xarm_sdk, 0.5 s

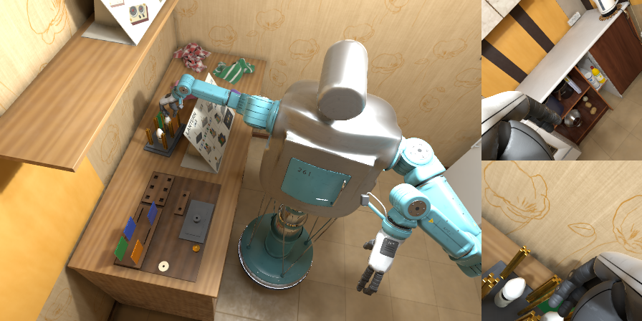R -149 -699 193, -1 6 -100, 3 -100 -6, 19, tips 15 30 124, 24 64 126, 7 63 125. L 375 171 474, 0 0 -100, -100 0 0, 96, tips 15 12 123, 21 -106 124, 4 -106 125. Base. Camera 722 -114 1271, -56 -14 -82, -33 94 7
right.set_servo_cartesian([-149.0, -699.4, 193.4, -176.3, 0.4, 2.0])
right.set_gripper_position(168)
right.move_thumb(15.1, 29.9, 124.0)
right.move_index(23.7, 64.3, 125.9)
right.move_middle(6.7, 63.5, 125.2)
left.set_servo_cartesian([375.4, 171.2, 473.5, -180.0, 0.0, -90.0])
left.set_gripper_position(850)
left.move_thumb(15.2, 12.0, 123.1)
left.move_index(21.2, -105.7, 124.2)
left.move_middle(4.1, -106.2, 125.3)
base.move(0.0, 0.0, 0.0)

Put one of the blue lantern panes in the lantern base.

right.set_servo_cartesian([-31.3, -667.0, 221.3, -177.2, 0.1, 3.8])
right.set_gripper_position(175)
right.move_thumb(15.2, 29.4, 124.0)
right.move_index(23.7, 64.7, 125.9)
right.move_middle(6.6, 63.8, 125.2)
left.set_servo_cartesian([375.7, 171.2, 473.2, -180.0, 0.0, -90.0])
base.move(-0.2, -0.1, 0.0)
